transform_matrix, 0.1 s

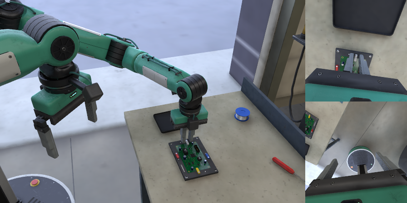R 578 -2 1124, 0 0 -100, 0 -100 0, 110. L 692 363 845, -1 0 -100, 71 71 0, 16. Camera 936 -293 1532, -40 69 -61, 87 49 -1
right matrix: 1.000 0.000 -0.002 0.578 0.000 -1.000 -0.002 -0.002 -0.002 0.002 -1.000 1.124; gripper: 0.110
left matrix: -0.706 0.708 -0.006 0.692 0.708 0.706 -0.001 0.363 0.004 -0.005 -1.000 0.845; gripper: 0.016

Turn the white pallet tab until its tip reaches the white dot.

right matrix: 1.000 0.000 -0.001 0.578 0.000 -1.000 -0.001 -0.002 -0.001 0.001 -1.000 1.124
left matrix: -0.706 0.708 -0.004 0.691 0.708 0.706 0.000 0.363 0.003 -0.003 -1.000 0.841
